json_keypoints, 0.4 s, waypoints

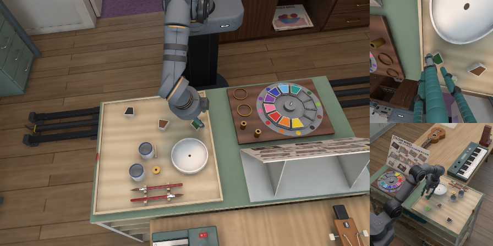R 568 -64 55, -22 24 -95, 68 -65 -32, 54. Base. Camera 1062 -107 880, -50 -1 -87, 10 99 -7
{"arm": {"points": [594.2, -92.4, 168.3, 542.8, -39.6, 66.7, 593.1, -87.7, 42.9]}, "base": [0.0, 0.0, 0.000]}

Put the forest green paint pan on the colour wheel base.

{"arm": {"points": [596.2, -93.6, 150.5, 543.2, -41.8, 49.2, 593.2, -90.2, 25.1]}, "base": [-0.1, 0.8, 0.000]}
